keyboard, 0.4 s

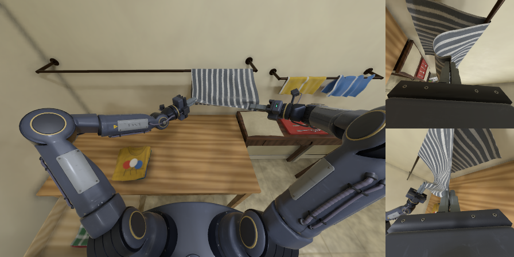R 293 402 490, -72 33 61, 61 72 33, 2. L 6 407 551, 68 5 73, -5 -99 12, 2. Base. Head 0 49. Camera 1596, 0 75 66, 100 0 0

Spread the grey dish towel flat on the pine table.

R> r29 s17 k6 e2 j1 x2 L> a6 r38 s34 k2 q1 j5 x2
